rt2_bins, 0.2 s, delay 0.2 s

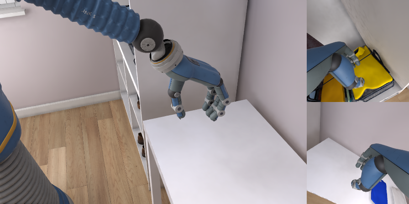R 849 -446 353, -1 0 -100, 100 0 -1, 61, tips 27 31 198, 37 118 199, 7 118 199, -22 118 194. L 883 291 381, -4 -1 -100, -100 5 4, 60, tips 27 -32 198, 37 -118 200, 7 -118 199, -22 -118 194. Camera 570 -1142 920, 17 80 -58, 97 -25 -6

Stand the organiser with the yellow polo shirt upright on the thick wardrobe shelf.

0 128 128 128 128 128 128 155 128 128 128 128 128 128 128 128 128 128 128 128 100 128 130 129 137 132 155 128 128 128 128 128 128 128 128 128 128 128 128
